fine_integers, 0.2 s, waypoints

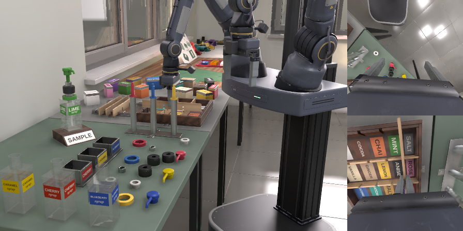R 394 -211 74, 0 1 -100, 70 71 1, 4. L 409 238 259, 0 0 -100, 0 100 0, 110. Base. Camera 1135 1141 495, -46 -84 -29, -87 49 0
39446,-21133,7411,-11914,-29051,-126,399,40898,23792,25910,-2,-31400,10,11000,0,0,0

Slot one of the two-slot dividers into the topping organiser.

39426,-21127,5917,-11919,-29047,-126,0,40897,23804,25906,-2,-31409,7,11000,1,0,0
